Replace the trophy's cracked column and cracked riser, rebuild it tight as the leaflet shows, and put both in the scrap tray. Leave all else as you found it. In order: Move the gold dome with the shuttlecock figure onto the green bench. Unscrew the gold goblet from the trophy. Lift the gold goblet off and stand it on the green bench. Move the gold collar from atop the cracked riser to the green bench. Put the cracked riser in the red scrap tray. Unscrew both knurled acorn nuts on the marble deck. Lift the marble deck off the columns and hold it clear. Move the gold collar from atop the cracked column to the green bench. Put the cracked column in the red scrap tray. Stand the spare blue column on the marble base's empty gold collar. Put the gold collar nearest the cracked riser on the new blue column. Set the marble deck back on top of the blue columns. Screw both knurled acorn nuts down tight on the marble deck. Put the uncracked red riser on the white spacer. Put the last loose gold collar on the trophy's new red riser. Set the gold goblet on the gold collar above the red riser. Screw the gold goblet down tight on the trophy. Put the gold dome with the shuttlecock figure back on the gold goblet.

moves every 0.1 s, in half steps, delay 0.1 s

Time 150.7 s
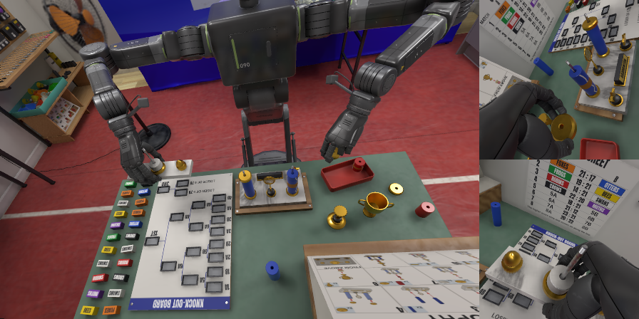C554 R411632342530596500500500400049t515514625i521579625m504579625r488579621l472578609e357587435 L549649354500600500570500571035t515479624i524430625m506429625r489457556l478458551e625587424

L592550531
L590556530
L588558528
L588560528
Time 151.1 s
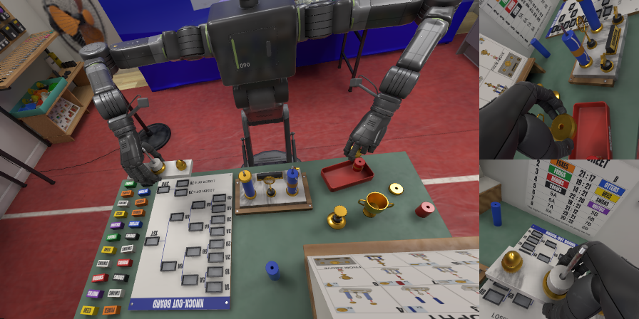C554 R412632342530596500500500400049t515514625i521579625m504579625r488579621l472578609e357587435 L569660361500600500570500571035t515479624i524430625m506429625r489457556l478458551e630595441

L586560528
L586562528
L584562528
L579566525
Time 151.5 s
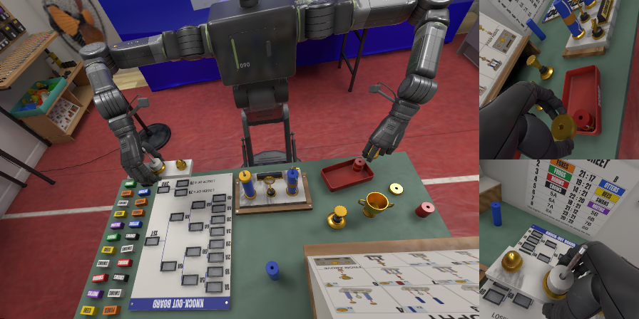C554 R412632342530596500500500400049t515514625i521579625m504579625r488579621l472578609e357587435 L587674367500600500570500571035t515479624i524430625m506429625r489457556l478458551e630598451

L567568522
L542562513
L519550506
L504528502
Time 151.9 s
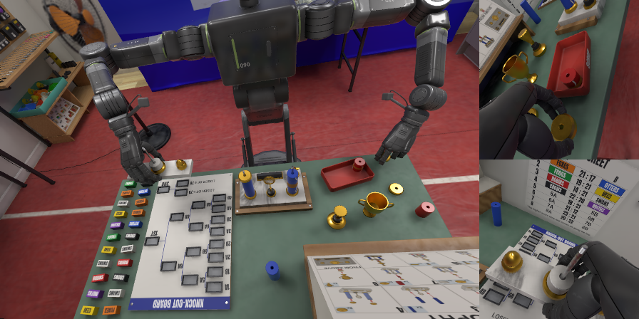C554 R412632343529596500500500400049t515514625i521579625m504579625r488579621l472578609e357587435 L599689370500600500570500571035t515479624i524430625m506429625r489457556l478458551e630598449

hold
L500498500
hold
hold
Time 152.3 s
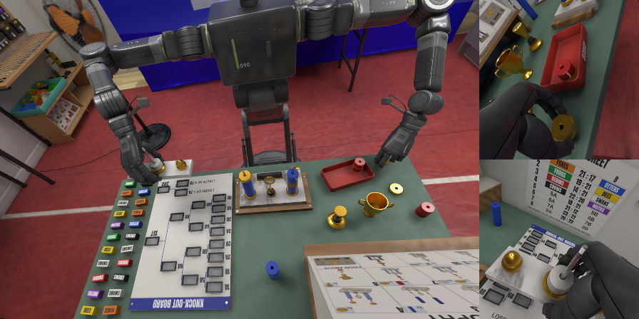C554 R412632342529596500500500400049t515514625i521579625m504579625r488579621l472578609e357587435 L599690371500600500570500571035t515479624i524430625m506429625r489457556l478458551e630598448

L500502500
L500506500500500502500
L500510500502500502500
L500510500502500502500
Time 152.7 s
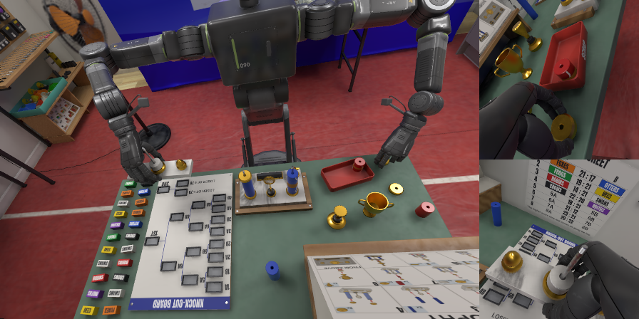C554 R412632342529596500500500400049t515514625i521579625m504579625r488579621l472578609e357587435 L599692370499600501570500571035t515479624i524430625m506429625r489457556l478458551e630598447

L500508500
hold
L500498502
hold
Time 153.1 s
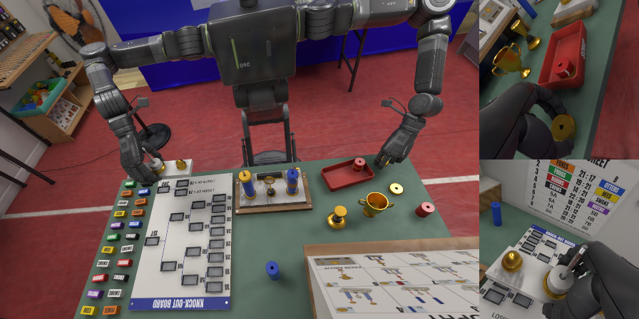C554 R412632343529596500500500400049t515514625i521579625m504579625r488579621l472578609e357587435 L599692370499600501570500571035t515479624i524430625m506429625r489457556l478458551e630598446

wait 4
Lt501485497i499507498m500507498
Lt500499500i500501500m500501500
Rt499542486i500477495m501487497r500495500 Lt500501500i500499500m500499500
Lt500501500i500499500m500499500
Lt500501500i500498500m500498500
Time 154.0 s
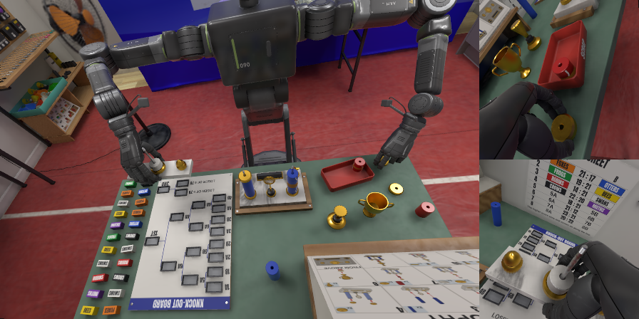C554 R412632342529596500500500400049t514514624i521579625m504579625r487579622l472578609e357587435 L599692370499600501570500571039t515481624i524428625m506427625r489457556l478458551e630598446

Lt500502500i500497500m500497500
Lt500507500i500492500m500492500r500501502l500501501
Lt500508500i500490500m500491500r500502506l501502505
Lr500501504l500501504
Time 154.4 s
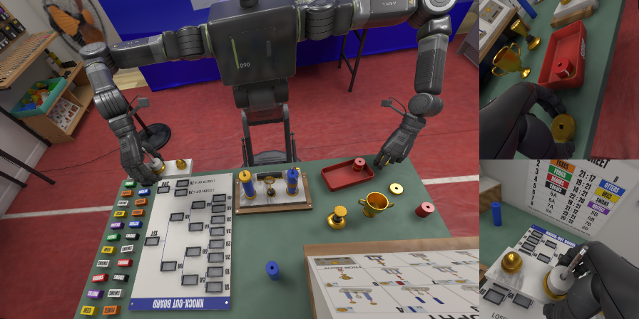C554 R412632342529596500500500400050t514514624i521578625m504579625r487579622l472578609e357587435 L599692370499600501570500571049t514486624i524422625m506421625r490457557l478459552e630598446

Lr501503504l501502504
Lr501502504l501502503
Ll501501503
Lr500500502
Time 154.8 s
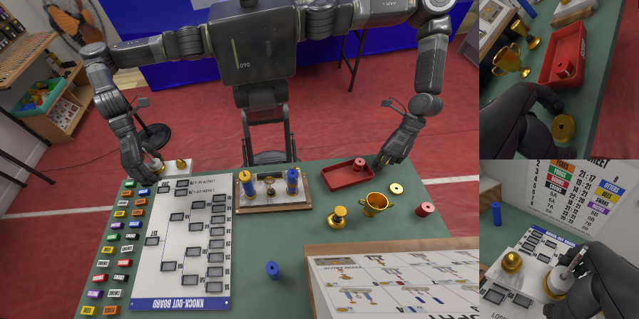C554 R412632342529596500500500400050t514514624i521578625m504579625r487579622l472578609e357587435 L599692370499600501570500571058t514490624i524417625m506417625r491461563l479462557e630598446

Lr499500502l500500501
Ll500500501
Lr500499501
Rt502543486i500478495 Lr500499501
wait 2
L500498498
hold
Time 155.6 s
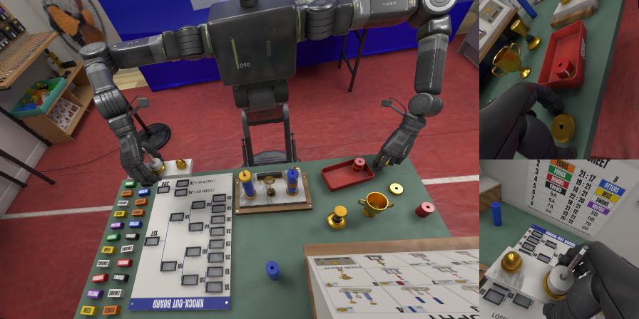C554 R412632342529596500500500400049t514514624i521578625m504579626r487579622l472578609e357587435 L599692370499600501570500571059t514490624i524417625m506417625r490460566l479461559e630598446

hold
hold
L500476502t501504500i499495500m500495500
L498452500
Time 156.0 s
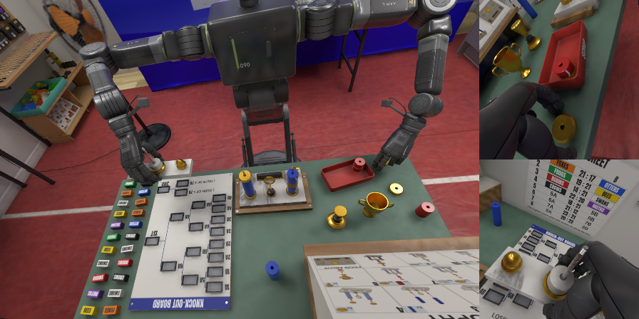C554 R412632342529596500500500400049t514514624i521578625m504579626r487579622l472578609e357587435 L599689370499600501570500571063t515492624i524414625m506414625r490460566l479461559e630598447

L492436497
L481432492500500502500t500501500i500499500
L468438486505500505500
L457450477511500511500
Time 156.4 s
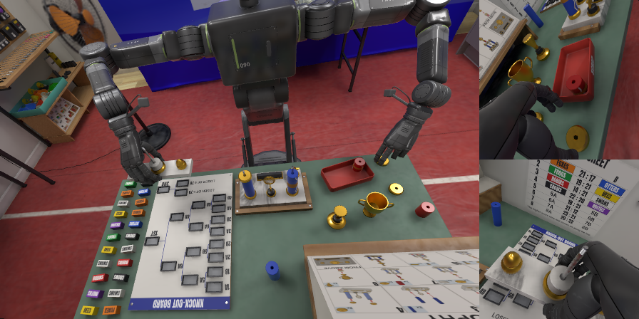C554 R412632343529596500500500400049t514514624i521578625m504579625r487579622l472578609e357587435 L595677369497600502570500571067t515494624i523412625m506412625r490460566l479461559e631598452

L448466470518500518500
L441478465523500522500
L429484460525500525500
L418484455525500525500
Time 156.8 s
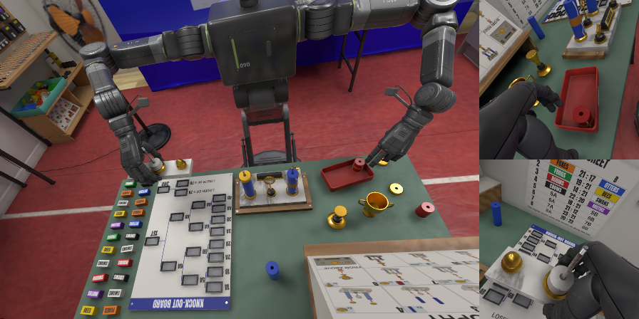C554 R412632342529596500500500400049t514514624i521578625m504579626r487579622l472578609e357587435 L579671361480596520570500571067t515494624i523412625m506412625r490460566l479461559e629596437

L412482454523500525500
L410482454523500525500
L412482454525500525500
L414484456525500525500
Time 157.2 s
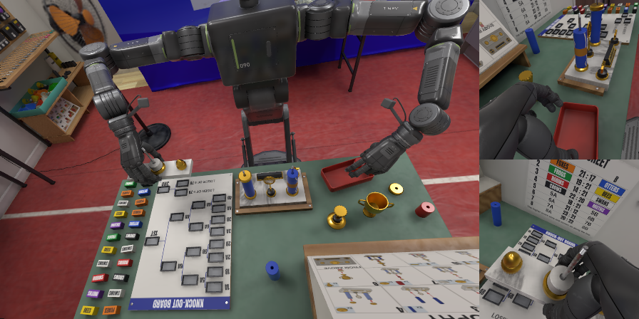C554 R412632342529596500500500400049t514514624i521578625m504579626r487579622l472578609e357587435 L559667351463585537571499571067t515494624i523412625m506412625r490460566l479461559e623596417

Rt503543486m501488497 L414484456523500525500e459534428
L412484456523500525500e456550437
L412484456525500525500e448560438
L414484458523498523500e445562444
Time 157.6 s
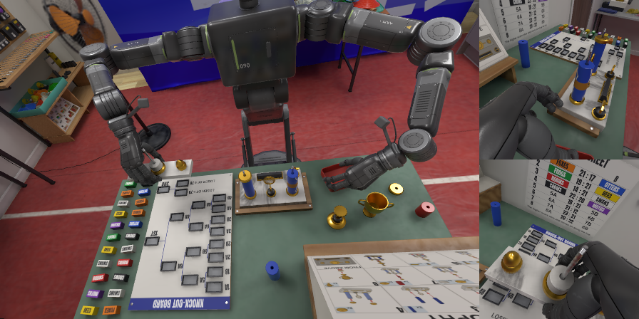C554 R412632342529596500500500400050t515514625i521579625m505579625r487579622l472578609e357587435 L542664343451571550571500571067t515494624i523412625m506412625r490460566l479461559e613606402

L414486458523498523500e437566447
L421488461521500524500e432564450
L436490469516500520500e441552465
L455492481512498513500e457538477
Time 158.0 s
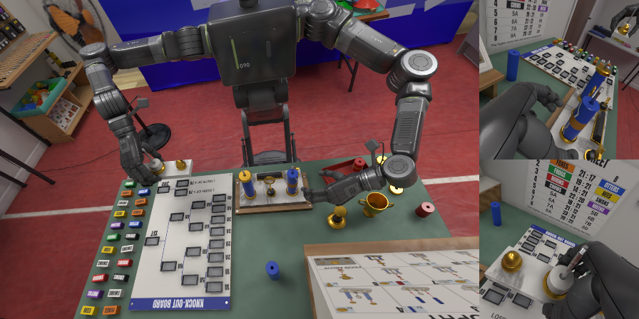C554 R411633342530596501500500400050t515514625i521579625m505579625r487579622l472578609e357587435 L524661334440552560571500571067t515494624i523412625m506412625r490460566l479461559e599619392

L479494492507498505500
hold
hold
hold
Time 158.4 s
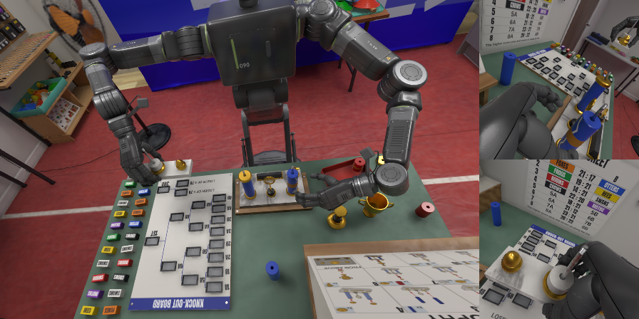C554 R411632342530596500500500400050t515514625i521579625m505579625r487579622l472578609e357587435 L522660333439550561570500571067t515494624i523412625m506412625r490460566l479461559e597621391

hold
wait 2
L504496504
hold
hold
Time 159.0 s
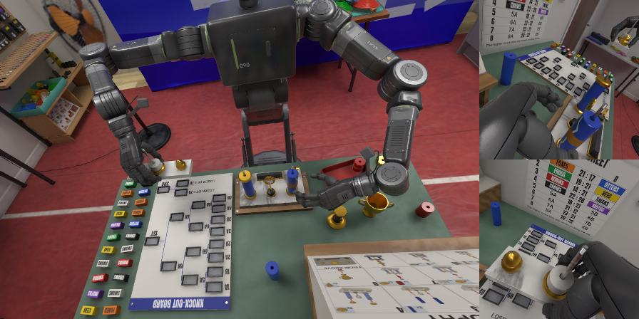C554 R411632342530596500500500400050t515514625i521579625m505579625r487579622l472578609e357587435 L522660333439550561570500571067t515494624i523412625m506412625r490460566l479461559e597621391

L502498502
hold
L495504509t500495500i500505500m500505500
L484512520e501522510
L475520529t500495500i500505500m500505500e502530514
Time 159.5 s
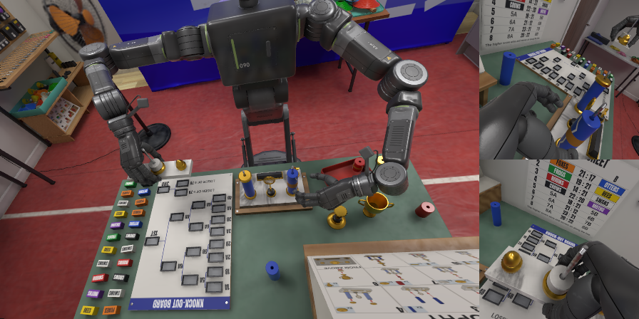C554 R411632342530596500500500400050t515514625i521579625m505579625r487579622l472578609e357587435 L520662335439550561570500571060t515491624i523416625m506416625r490460566l479461559e597623392

L474522533500500502500t500496500i500505500m500505500e504524514
L475520531t500496500i500505500m500505500
L479518527t500496500i500505500m500505500
L486512518t500496500i500505500m501505500
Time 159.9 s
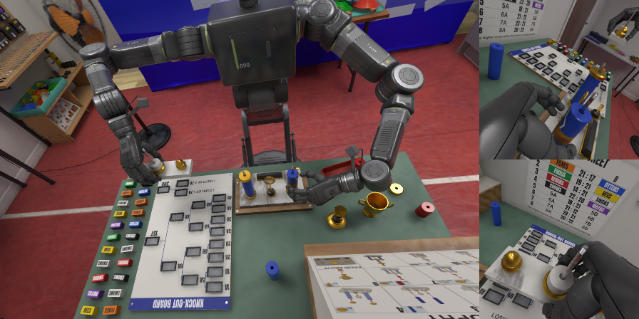C554 R411632342530596500500500400050t515514625i521579625m505579625r487579622l472578609e357587435 L514667341438550561570500571048t515485624i523422625m506422625r490460566l479461559e598627394

L495502509t500496500i500505500m501505500
Rm500488497r501494499 Lt500496500i500505500m500505500
L502498502t500496500i500505500m500505500
Lt500496500i500505500m500505500
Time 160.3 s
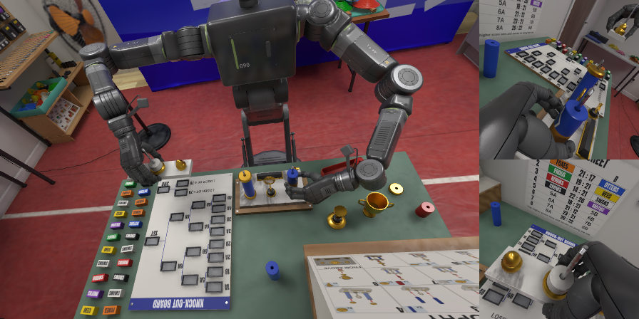C554 R411632342530596500500500400050t515514625i521579625m504579625r488579622l472578609e357587435 L514667341438550561570500571038t515481624i523428625m506428625r490460566l479461559e598627394

Lt500496500i500505500m500505500
Lt500495500i500505500m500505500
Lt499495500i500501500m500505500
Lt500494499i500503499m500503499
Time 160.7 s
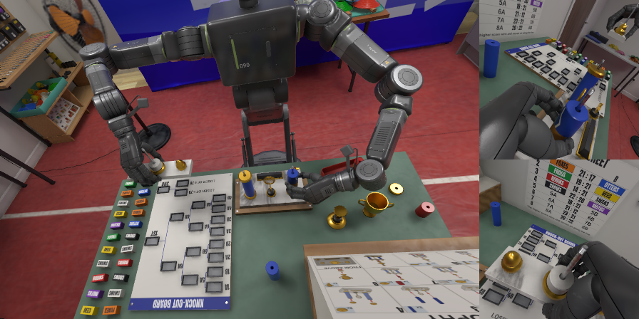C554 R411632342530596500500500400050t515514625i521579625m504579625r488579622l472578609e357587435 L514667341438550561570500571030t515477625i524432625m507433626r490460566l479461559e598627394

Lt501483495i499509497m499508496r500500498l500499498
Lt502472491i498515496m499513494r500500497l501500497
Lt503470489i498516495m499514494r500500497l501499497
Lt503470490i498517495m500515494r500500497l501499497
Lr500500497
Lr500500497l500500498
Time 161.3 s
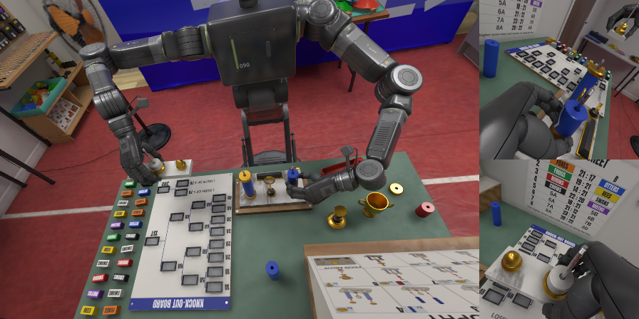C554 R411632342530596500500500400050t515514625i521579625m504579625r488579622l472578609e357587435 L513667341438550561570500571028t515476624i524433625m506433625r490460562l479460555e598627394

Lr500500497l500500498
hold
Lr500499497l500499498
L502484504
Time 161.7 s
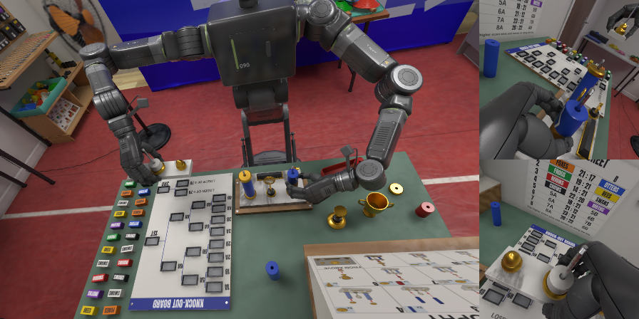C554 R411632342530596500500500400050t515514625i521579625m504579625r488579622l472578609e357587435 L513667341438550561570500571028t515476624i524433625m507434625r490460559l479460553e598627394

L502460504
L502436502
L502418502r500499499l500499499
L504412502e518456496
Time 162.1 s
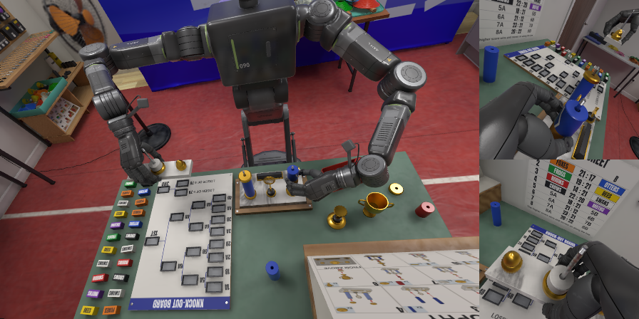C554 R411632342530596500500500400050t515514625i521579625m504579625r488579622l472578609e357587435 L513656341438550561570500571028t515476624i524433625m507434625r490459557l478459551e601622395

L504408502e515454494
L502410504t503470489r499499499e511458495
L502408502
L506410503
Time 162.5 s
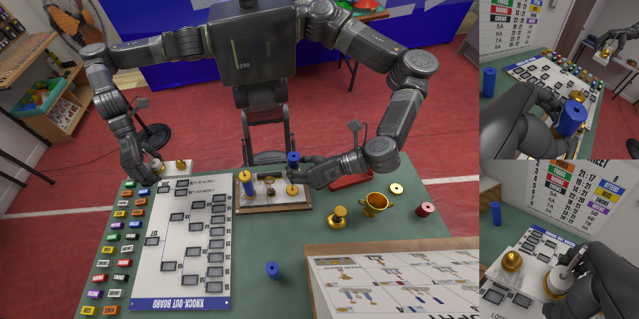C554 R411632342530596500500500400050t515514625i521579625m504579625r488579622l472578609e357587435 L513639341438550561570500571027t515476624i524433625m507434625r490458556l478458551e604613394

L511412507500500498500
L528436515490494487500
L555480526476484467500
L576514533466476452500e569440574
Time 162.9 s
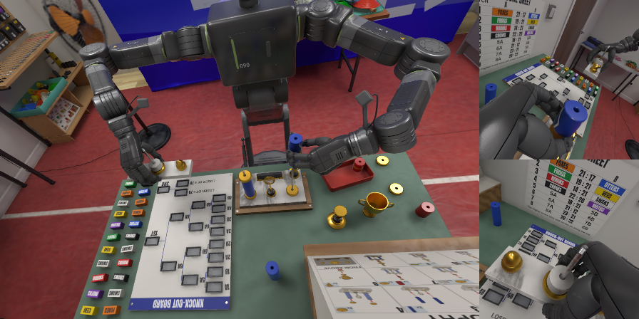C554 R411633342530596501500500400050t515514625i521579625m504579625r488579622l472578609e357587435 L519625343442562553566498575027t515476624i524433625m507433625r490457556l478458551e611604399

L585530538462474448500
L581542539464474448500
L577550537463474446500
L566558533465476444500
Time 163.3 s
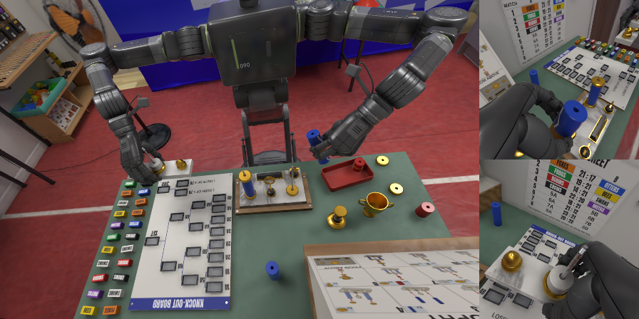C554 R412632342530596500500500400050t515514625i521579625m504579625r488579622l472578609e357587435 L538635350465591522549497587027t515476624i524433625m507434625r490457556l478458551e622596416

L558566527471476441500
L549576524477476438500
L541584519480474436500
L534592516482474436500
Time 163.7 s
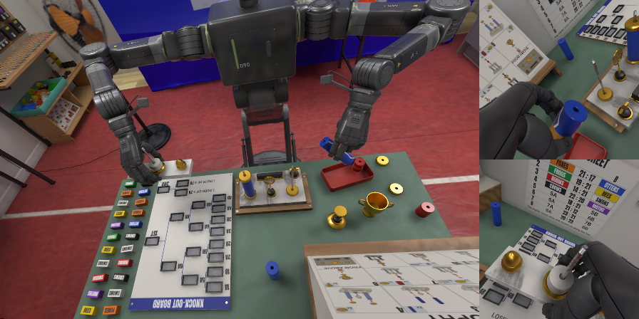C554 R411632342530596500500500400050t515514625i521579625m504579625r488579622l472578609e357587435 L549650354500600503533497594027t515476624i524433625m507434625r490457556l478458551e623597417

L532596514482474436500t504470490e450536417
Rl501495501 L526592513483476444500e442544416
L517580510487482455500e445548430
L513570507493488471500e458546455
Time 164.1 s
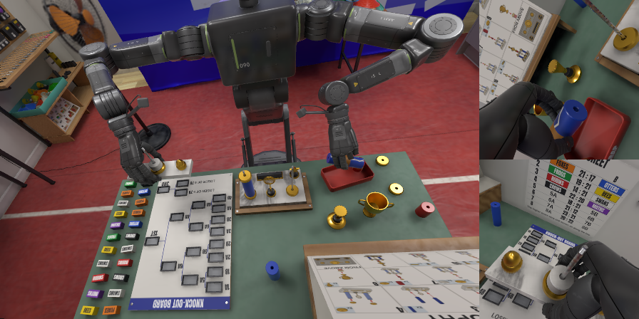C554 R411632342529596500500500400050t515514625i521579625m504579625r488579622l472578609e357587435 L556669357541591495514499599027t516476624i524433625m507434625r490457556l478458551e613605402

Rl501498500 L509558505e473534477
L504538504
L502518504
hold
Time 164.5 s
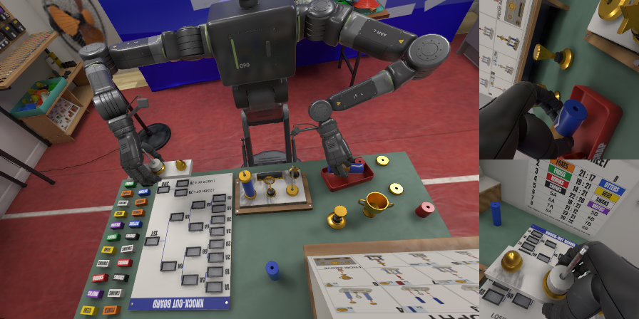C554 R411632342530596500500500400050t515514625i521579625m504579625r488579622l473578609e357587435 L558679357549587495510500599027t517476624i524433625m507434625r490457556l478458551e610610399

hold
hold
L502504500499502494500
L504510500499504490500
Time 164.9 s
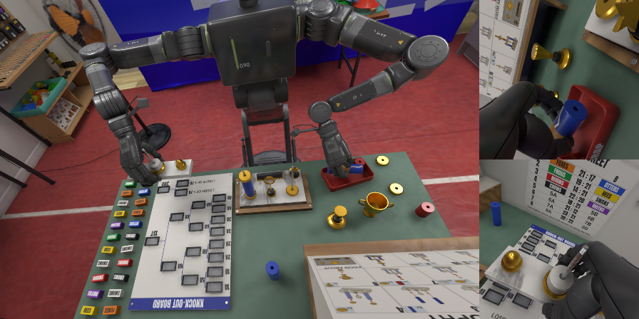C554 R411632342530596500500500400050t515514625i521579625m504579625r488579622l473578609e357587435 L558680357551586494511500599027t517476624i524433625m507434625r490457556l478458551e609611399

L502522500
L502530502
L502530502
L502524502
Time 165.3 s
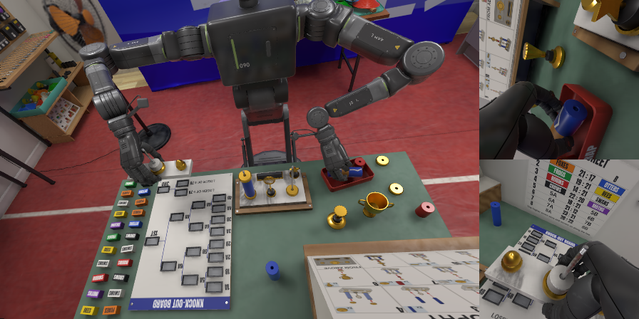C554 R411632342530596500500500400050t515514625i521579625m504579625r488579622l473578609e357587435 L558686357553584494512500599027t517476624i524433625m507434625r490457556l478458551e608614398

L502514504
L502504504
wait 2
L502500502
L502504502
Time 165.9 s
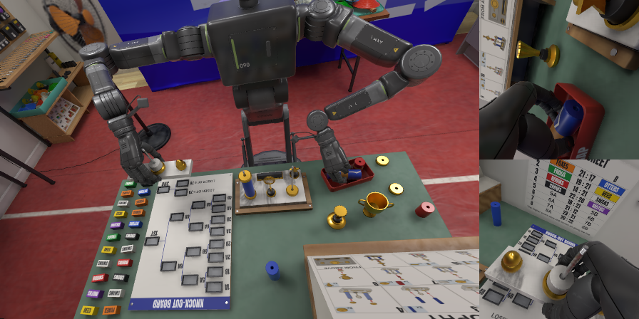C554 R411632342530596500500500400050t515514625i521579625m504579625r488579622l473578609e357587435 L558688357553584494512500599027t517476624i524433625m507434625r490457556l478458551e607615398

L502508502
L500510502
L500506502
L502498502
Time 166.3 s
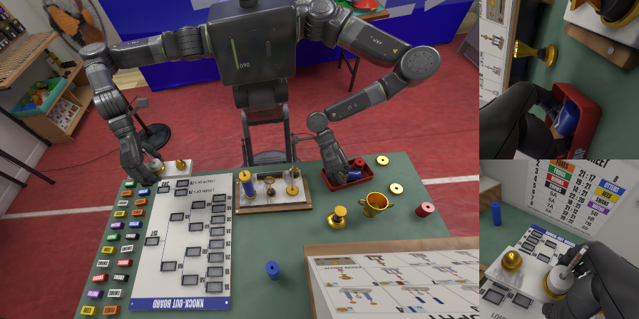C554 R411632342530596500500500400050t515514625i521579625m504579625r488579622l473578609e357587435 L558690356553584493512500599027t516476624i524434625m507434625r490457556l478458551e607616398

L502498504500500500500
Lt502470489m499514495
L500498502
hold
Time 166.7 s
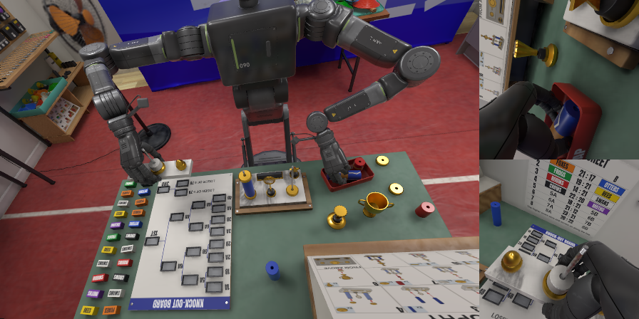C554 R411632342530596500500500400050t515514625i521579625m504579625r488579622l473578609e357587435 L558689357553584494512500599027t516476624i524433625m507434625r490457556l478458551e607616398

Rl499498500 L502498502
Lt502474492i498514496m499512496
Lt500489498i499506499m499505499
Lt500501500i500499500m501500500
Rl501497500 Lt500501500m500499500
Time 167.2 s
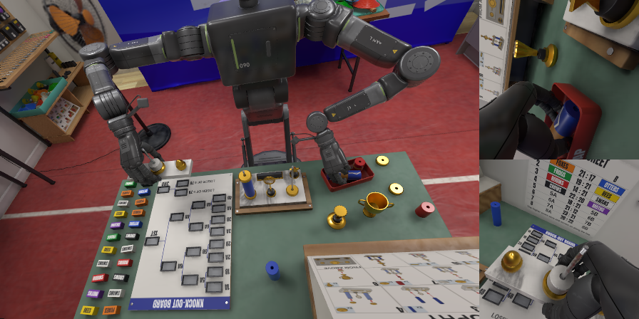C554 R411632342530596500500500400050t515514625i521579625m504579625r488579622l472578609e357587435 L558689356553584493512500599030t516477624i524432626m507433626r490457556l478458551e607616398

Lt500501500i500499500m500498500
Lt500502500i500498500m500497500
Lt501504500i500496500m500494500r500500501
Lt500506500i500494500m500491500r500503503l500501501
Lt500507500m500490500r500502506l501502505
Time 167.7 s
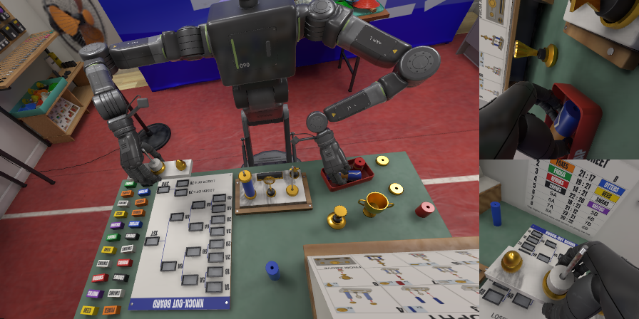C554 R411632342530596500500500400050t515514625i521579625m504579625r488579622l472578609e357587435 L558689357553584494512500599033t515477624i524426626m507432625r490459558l478459551e607616398

Lt500508500i500498500m499489500r500501504l500502504
Lt501509500m499488501r500500503l501501506
L502500502m499487501r500499504
Lt502509501m500486502l501500504
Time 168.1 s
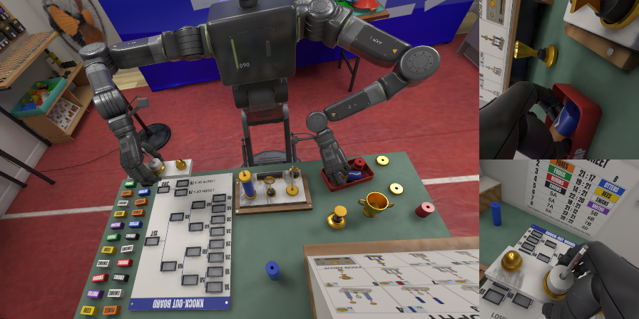C554 R411632342530596500500500400050t515514625i521579625m504579625r488579622l472578609e357587435 L558689357553584494512500599037t513479624i524425626m506429624r490460563l479461558e607616398

Lt503509501r500500502
Lt504509501m500486502r500500502
Lt504509500r500501501
Lt505510500m500485502
L504500500
Lt506511501m500484503
Lt506512501m500484502
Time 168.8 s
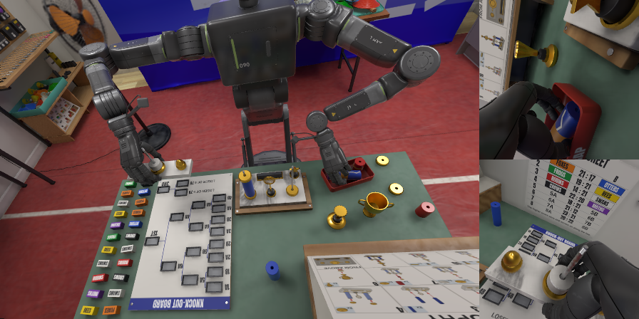C554 R411632342530596500500500400050t515514625i521579625m504579625r488579622l472578609e357587435 L558689357553584494512500599038t514479624i524425626m506428624r490460566l479461560e607616398

L502500502t506513501m500484502
L502492502
L504482502
L504472502m500491501
